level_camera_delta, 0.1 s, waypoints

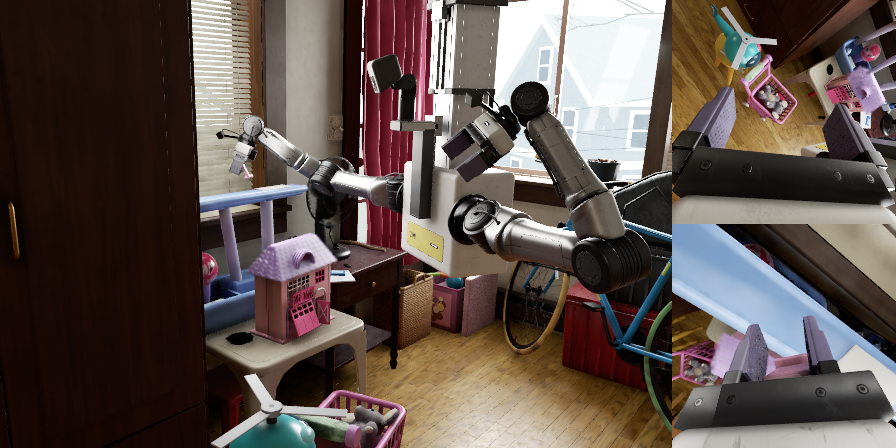R -361 283 2054, -38 92 -1, -4 0 100, 40. L 247 132 1137, -76 64 11, -12 -30 95, 94. Base. Camera 1306, 0 23 97, 100 -1 0

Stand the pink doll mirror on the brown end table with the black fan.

R505494498500500500494 L500500500 B500500500
